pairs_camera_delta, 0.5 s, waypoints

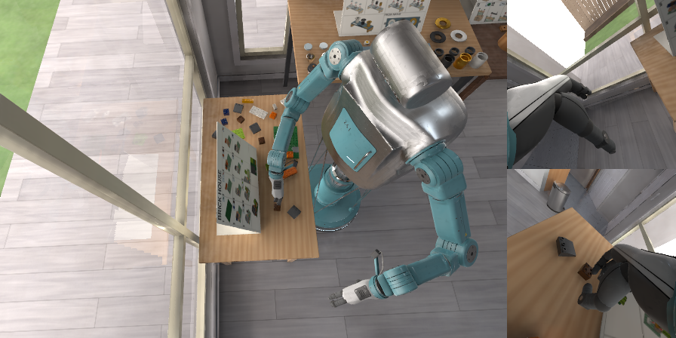R 116 126 1327, 3 37 93, -3 93 -37, 13, tips 18 27 106, 17 67 107, 7 44 74. L 318 417 956, 3 37 93, 89 -43 15, 96, tips 15 12 123, 21 -106 124, 4 -106 125. Base. Camera 1332, -2 -37 -93

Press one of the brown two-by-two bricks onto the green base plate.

R: position x=-14 y=+53 z=+0 rotation rx=+0.0 ry=+0.3 rz=+1.4 grip=+1 thumb thumb_x=+0 thumb_y=+0 thumb_z=+1 index index_x=+0 index_y=+0 index_z=+0 middle middle_x=+0 middle_y=+0 middle_z=+0 | L: position x=+0 y=+0 z=+0 rotation rx=+0.1 ry=+0.0 rz=+0.0 | base forward=+0 left=+0 turn_left=+0.0
